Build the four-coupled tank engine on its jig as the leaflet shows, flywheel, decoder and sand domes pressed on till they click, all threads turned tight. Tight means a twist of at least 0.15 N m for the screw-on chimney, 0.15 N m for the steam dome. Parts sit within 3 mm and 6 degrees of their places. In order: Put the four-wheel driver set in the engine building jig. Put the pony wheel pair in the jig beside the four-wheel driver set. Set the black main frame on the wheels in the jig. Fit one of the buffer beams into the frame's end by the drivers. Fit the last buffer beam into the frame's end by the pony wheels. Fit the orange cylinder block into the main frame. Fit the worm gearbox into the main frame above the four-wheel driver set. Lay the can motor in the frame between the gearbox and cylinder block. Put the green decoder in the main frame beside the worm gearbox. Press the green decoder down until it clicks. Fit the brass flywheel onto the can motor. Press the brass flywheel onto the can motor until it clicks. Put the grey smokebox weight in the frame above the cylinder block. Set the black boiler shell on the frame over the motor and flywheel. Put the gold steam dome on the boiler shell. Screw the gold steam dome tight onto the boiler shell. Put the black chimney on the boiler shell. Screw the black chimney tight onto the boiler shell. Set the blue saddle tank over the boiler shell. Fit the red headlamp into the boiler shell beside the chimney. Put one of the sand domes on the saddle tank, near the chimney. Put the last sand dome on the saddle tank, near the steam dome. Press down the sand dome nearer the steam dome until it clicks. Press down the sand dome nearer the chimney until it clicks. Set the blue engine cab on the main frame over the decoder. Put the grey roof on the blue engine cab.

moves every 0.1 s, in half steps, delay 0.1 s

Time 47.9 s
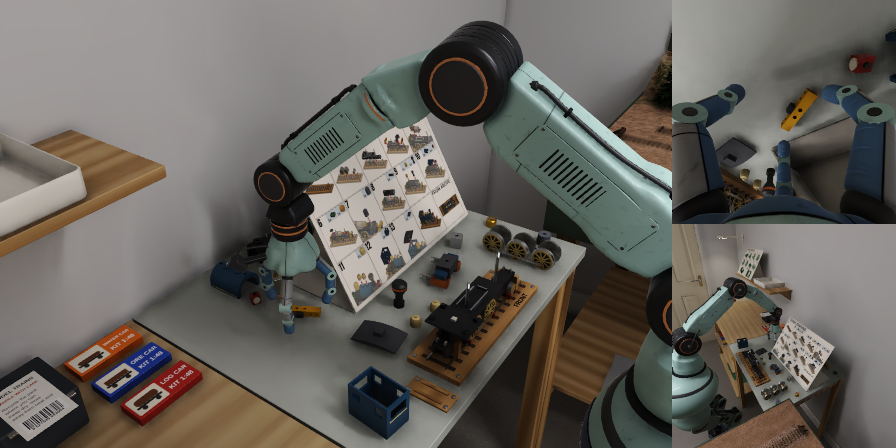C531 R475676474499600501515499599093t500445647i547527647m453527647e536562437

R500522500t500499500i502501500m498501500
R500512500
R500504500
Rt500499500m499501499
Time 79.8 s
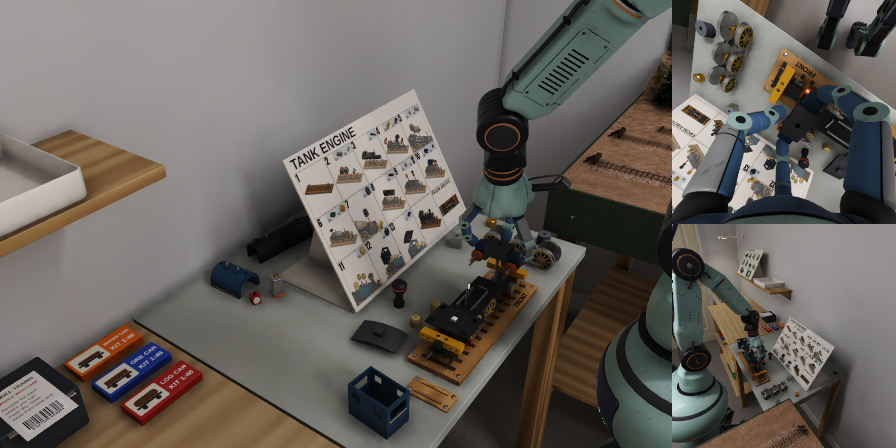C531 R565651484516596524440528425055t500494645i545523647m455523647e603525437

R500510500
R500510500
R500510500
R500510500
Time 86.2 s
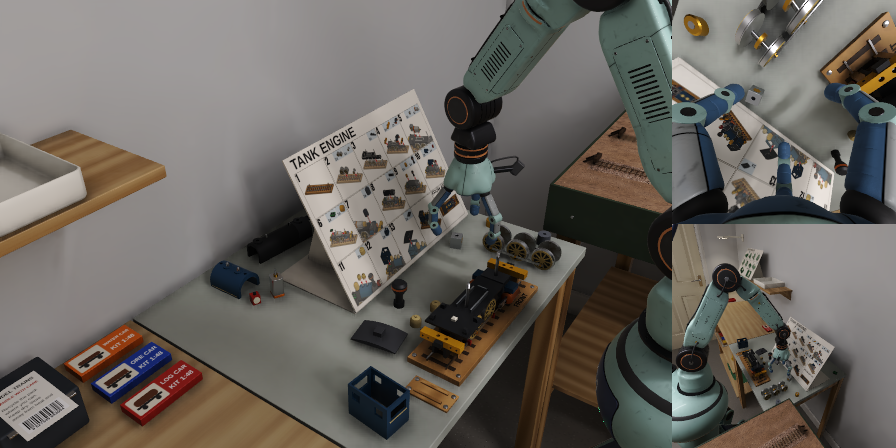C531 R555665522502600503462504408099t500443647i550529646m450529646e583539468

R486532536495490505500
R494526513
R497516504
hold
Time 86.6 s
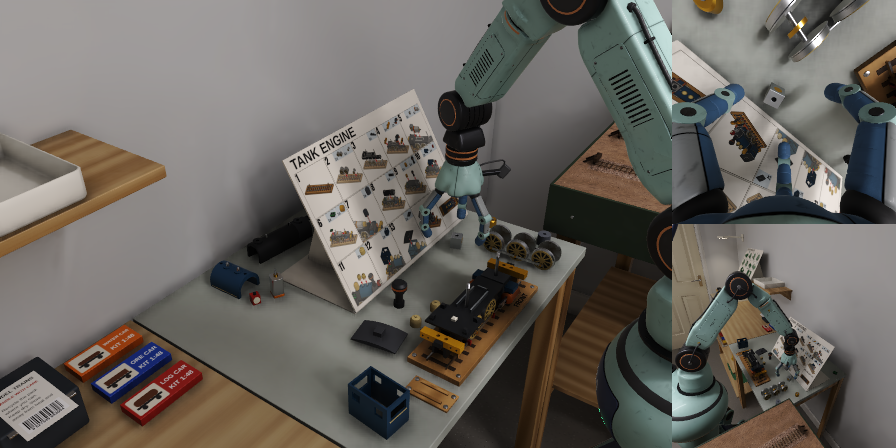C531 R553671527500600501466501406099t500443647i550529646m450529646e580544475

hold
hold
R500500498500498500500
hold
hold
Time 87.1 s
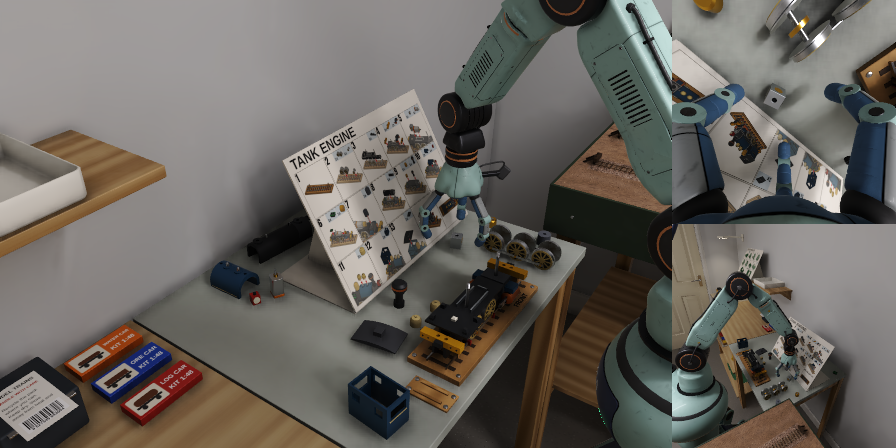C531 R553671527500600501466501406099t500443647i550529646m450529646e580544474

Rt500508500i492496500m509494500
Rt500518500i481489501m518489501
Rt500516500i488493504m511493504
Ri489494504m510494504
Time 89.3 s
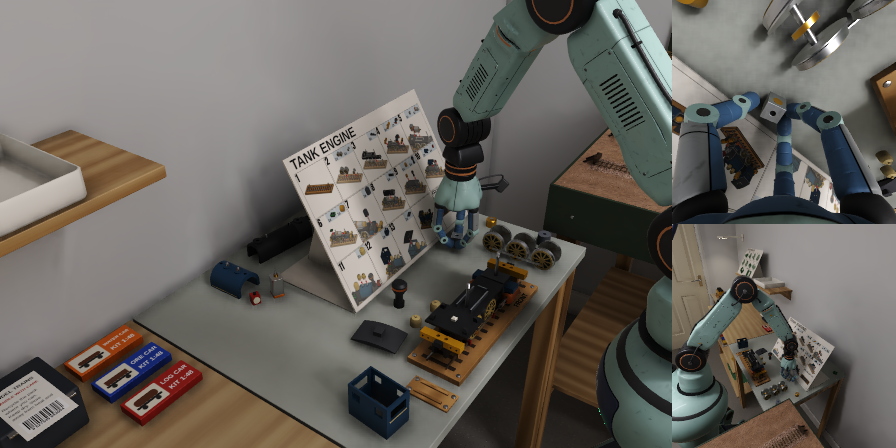C531 R553678527500600501466501406023t500462647i509505647m492505647e578547478

Rt500505501
Rt500506500
Rt500506500
Rt500507500
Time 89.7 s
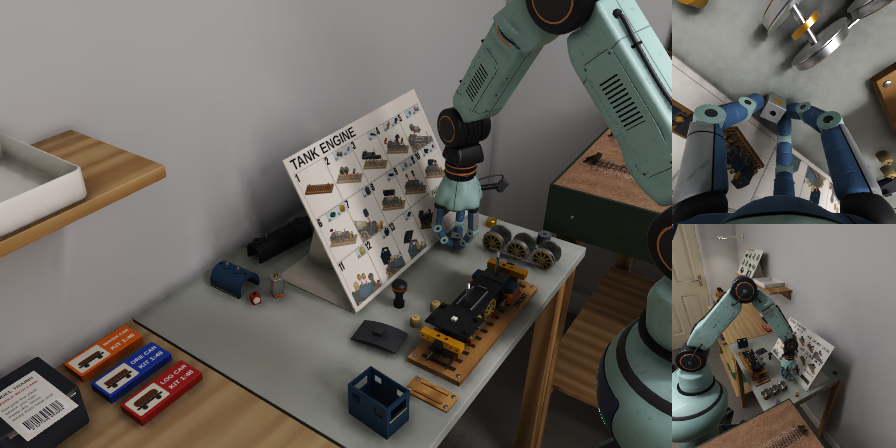C531 R553678527500600501466501406018t500469648i509505647m492505647e578547478

Rt500507500
Rt500508498i500499499m499499499
Rt500510497m499497499
Rt500511497i499496499m499496499
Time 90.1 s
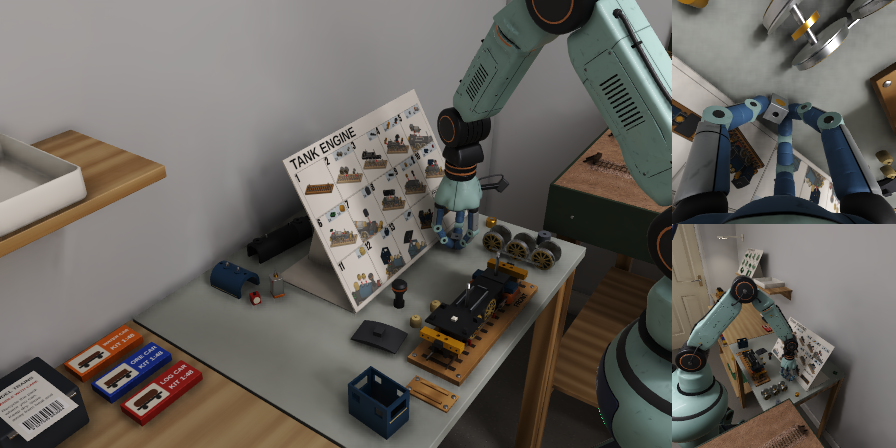C531 R553678527500600501466501406017t500473648i509507647m491507647e578547478

Rt500511497i499494499m499494499
Rt500511496i499493498m500494498
Ri498493497m502493498
R500498500
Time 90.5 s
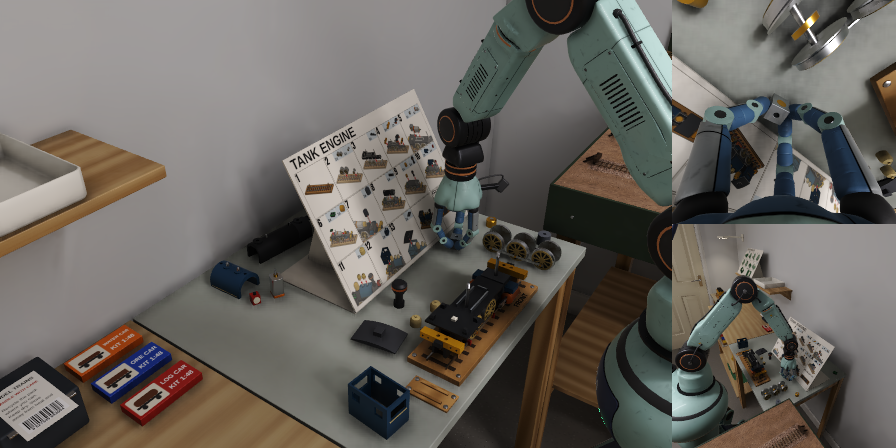C531 R553678527500600501466501406016t500474648i508507647m491507647e578547478

R500484498500502500500
R500466490500504500500
R495452463500508500500
R491446436500510500500
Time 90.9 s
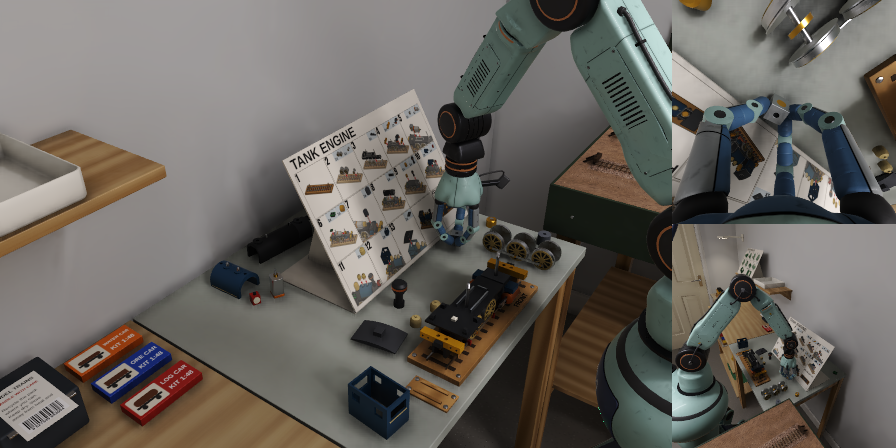C531 R553673525500600501464501407016t500473648i508507646m491507647e580543473

R489450413500512500500
R487460399500514500500
R486466391500512500500
R488466391498512500500
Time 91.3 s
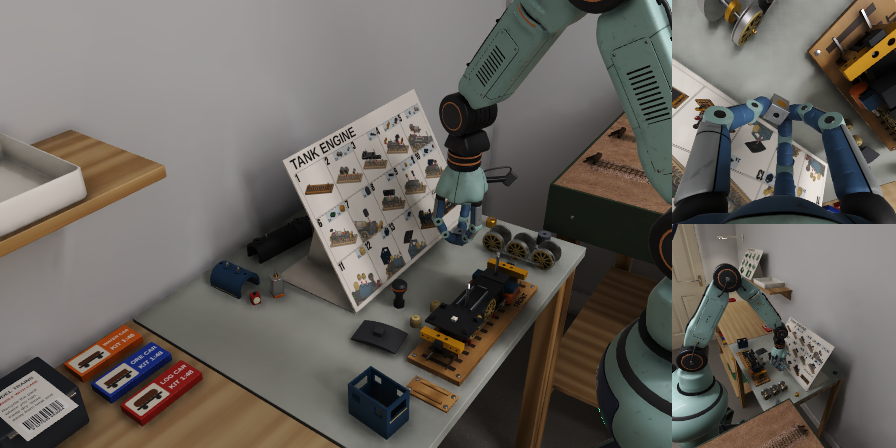C531 R550663503499600502455502411016t500473648i508507646m491507647e586534457

R490464393498512500500
R489460395498512500500
R489452397498510500500
R488448403500510500500
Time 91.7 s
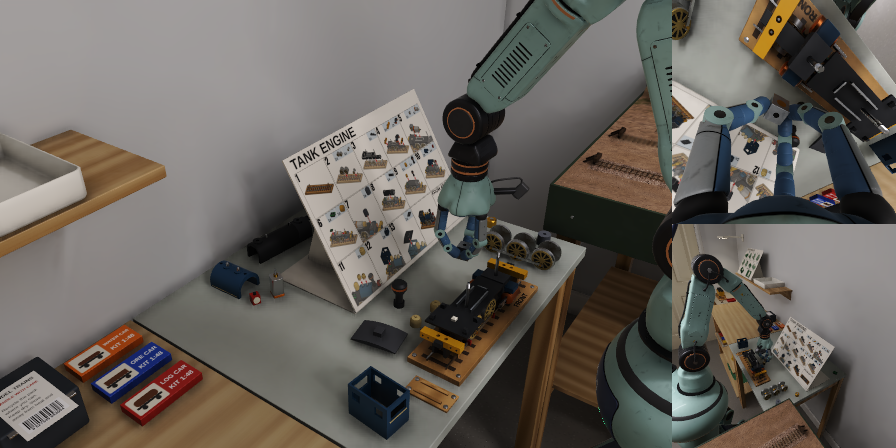C531 R548655482500600502448501415016t500473648i508507646m491507647e595528442

R488450407500510500500
R486456415498510500500
R488476431498510500500
R490494448498510500500
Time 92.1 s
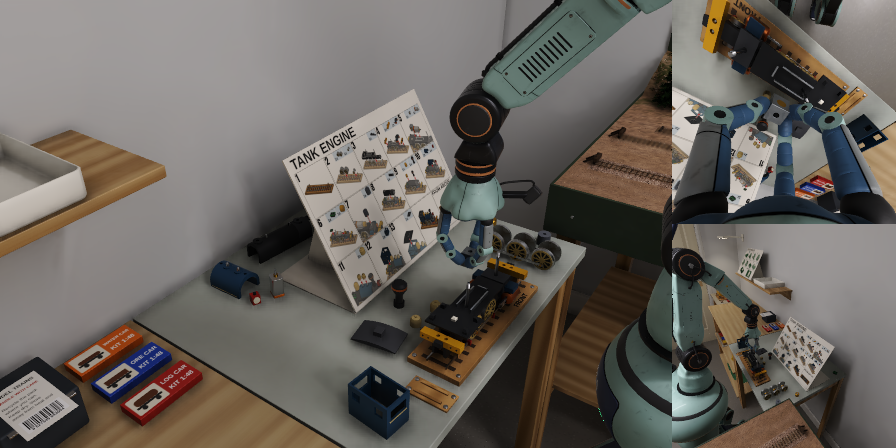C531 R545645463499600503442502419016t500473648i508507646m491507647e606525436

R492510471
R496518489
R500514500
hold
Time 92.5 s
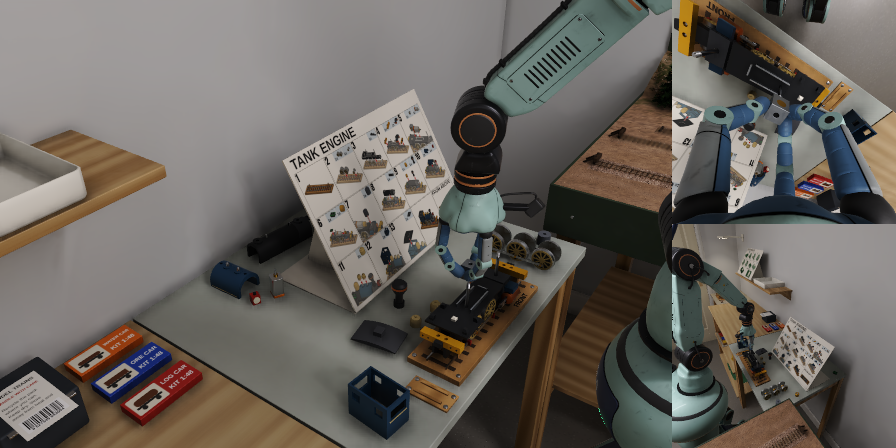C531 R544647457500600502439502421016t500473648i508507646m491507647e604525436

R500500500
R498500500500500502500
hold
hold
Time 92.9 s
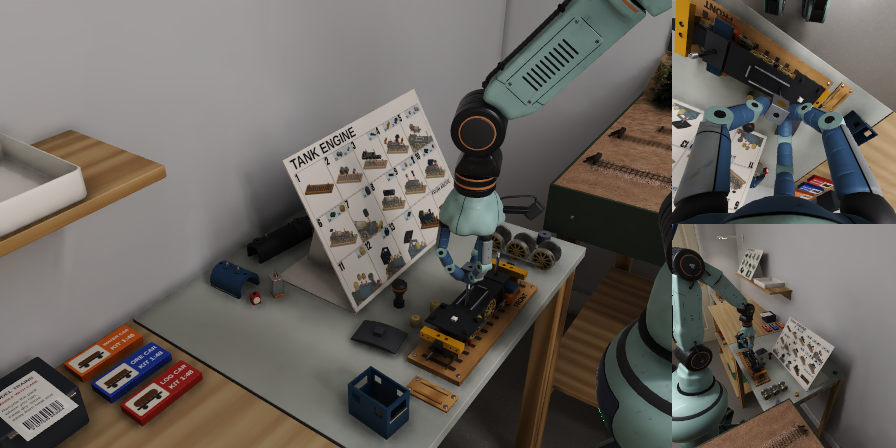C531 R544648458499600502439501421016t500473648i508507646m491507647e604525436

hold
R500502498500500498500
R500506498
R500508498
R500510500
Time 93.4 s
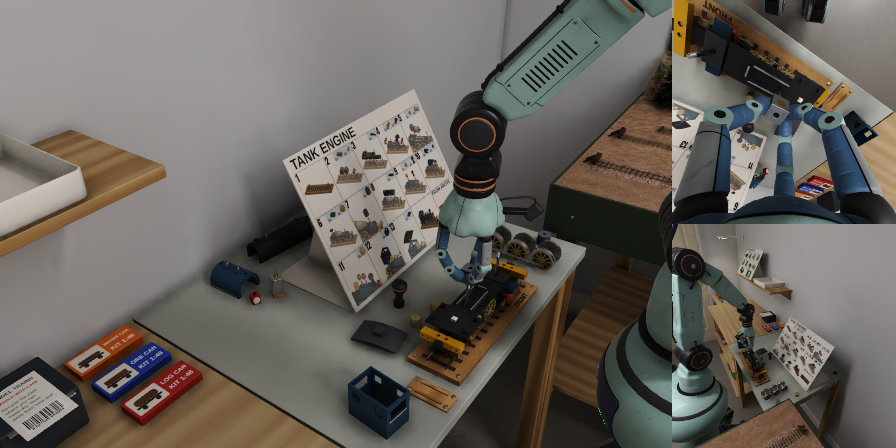C531 R544649457500600502439501421016t500473648i508507646m491507647e603525436

R500510500
R500510500
R500510500
R500512500
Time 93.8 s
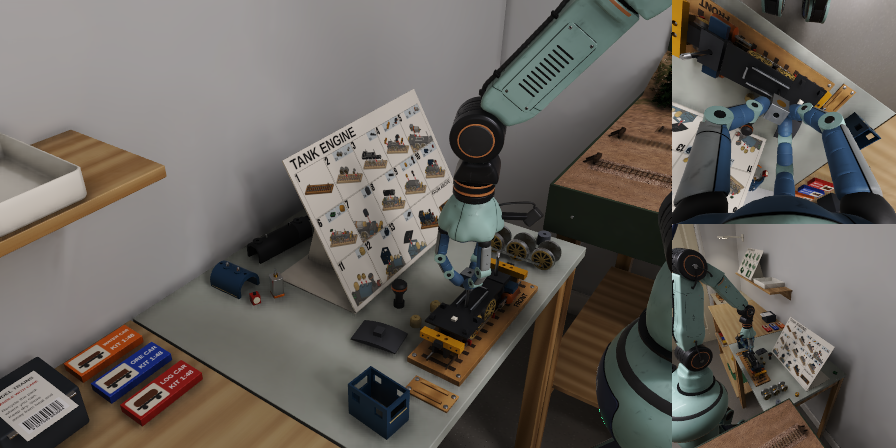C531 R544651457500600502439501421016t500473648i508507646m491507647e601526437

R500512500
R500510500
R500510500
R500510500
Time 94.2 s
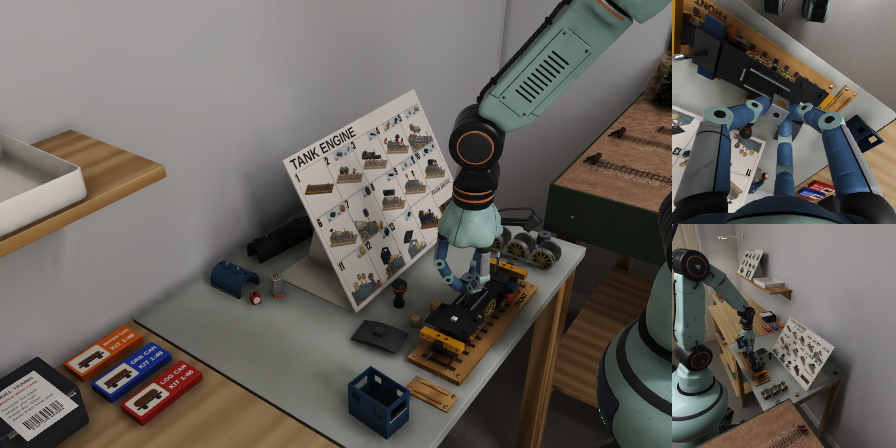C531 R544653457500600502439501421016t500473648i508507646m491507647e599526438

R500510500
R500512500
R500512500
R500510500
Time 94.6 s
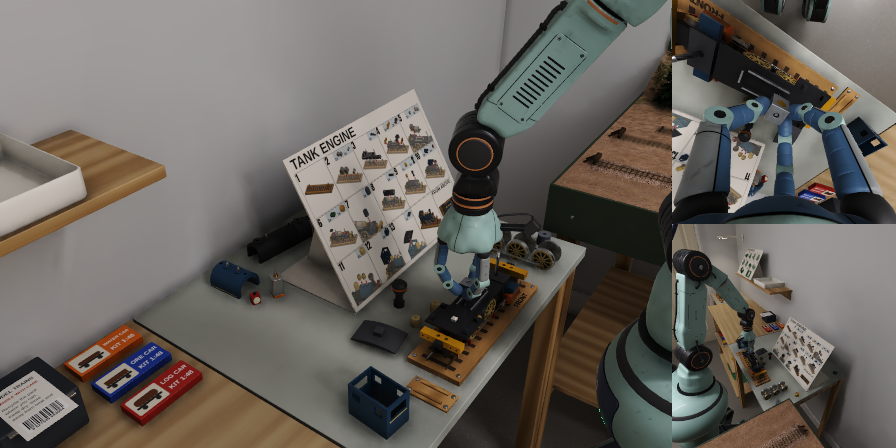C531 R544656457500600502439501421016t500473648i508507646m491507647e597527438

R500510500
R500510500
R500510500
R500510500
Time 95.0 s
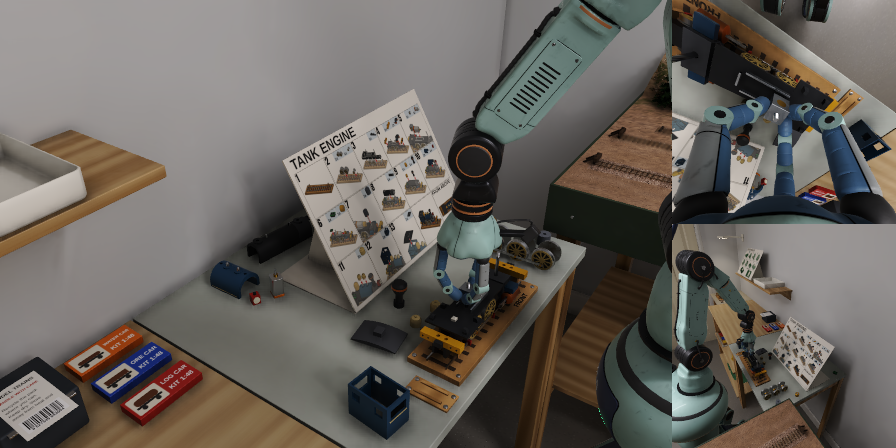C531 R544658457500600502439501421016t500473648i508507646m491507647e595527439

R500512500
R500512500
hold
R502504498
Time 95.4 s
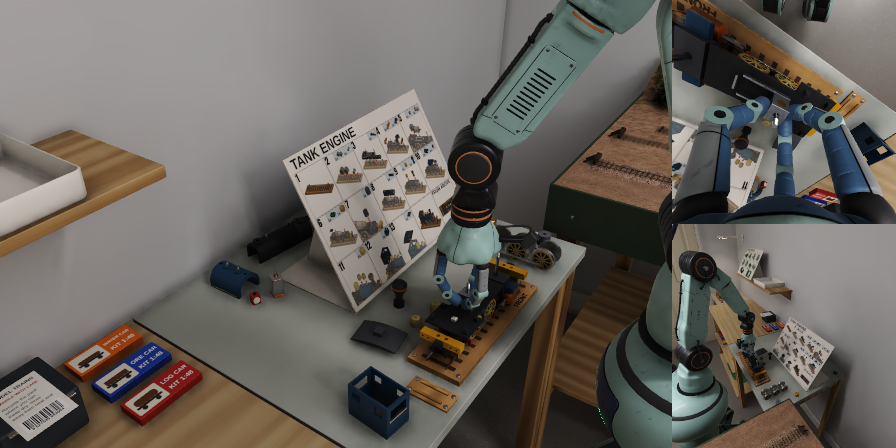C531 R543661457500600502439501421016t500473648i508507646m491507647e593528440

R502504498
R500504500
hold
hold
